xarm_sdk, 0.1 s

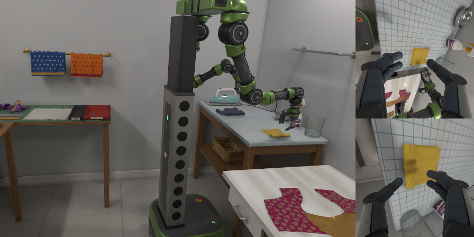R 598 -130 941, -2 47 -88, -4 88 47, 49, tips 0 -34 146, 12 33 147, -12 33 147. L 417 116 1120, 43 -8 -90, 90 2 43, 49, tips 0 34 146, 12 -33 147, -12 -33 146. Base. Camera -644 -1540 1478, 31 90 -30, 95 -31 6
right.set_servo_cartesian([597.5, -130.1, 941.0, 152.2, 0.1, -177.6])
right.set_gripper_position(331)
right.move_thumb(0.0, -33.6, 145.6)
right.move_index(11.5, 32.7, 146.7)
right.move_middle(-11.5, 32.6, 146.6)
left.set_servo_cartesian([416.6, 115.7, 1120.4, 154.7, 4.8, 88.9])
left.set_gripper_position(334)
left.move_thumb(0.0, 33.9, 145.6)
left.move_index(11.5, -32.8, 146.7)
left.move_middle(-11.5, -32.7, 146.5)
base.move(0.0, 0.0, 0.0)

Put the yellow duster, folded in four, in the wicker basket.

right.set_servo_cartesian([597.0, -129.9, 942.2, 152.7, 1.1, -174.5])
right.set_gripper_position(333)
right.move_thumb(0.0, -33.4, 145.6)
right.move_index(11.5, 32.4, 146.7)
right.move_middle(-11.5, 32.3, 146.6)
left.set_servo_cartesian([422.4, 112.7, 1114.7, 155.8, 4.9, 89.0])
left.set_gripper_position(346)
left.move_thumb(0.0, 34.1, 145.7)
left.move_index(11.5, -33.8, 146.7)
left.move_middle(-11.5, -33.7, 146.5)
